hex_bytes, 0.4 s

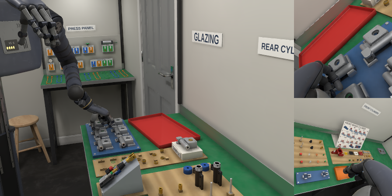R -280 55 758, 0 100 0, 90 0 -44, 96, tips 15 -12 123, 21 106 124, 4 106 125, -13 107 122, -28 104 102. L -230 525 1315, 2 100 1, -96 2 -27, 15, tips 18 -25 108, 18 -65 108, 7 -44 73, -9 -40 65, -22 -39 58. Base. Camera 566, -1 27 96, 100 3 0

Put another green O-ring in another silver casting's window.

8008008008008008000008008008008008008008008008008008008008008008008378007C0800800800D637FF7D47F380080080080080080D8008008007FE80080C800800800
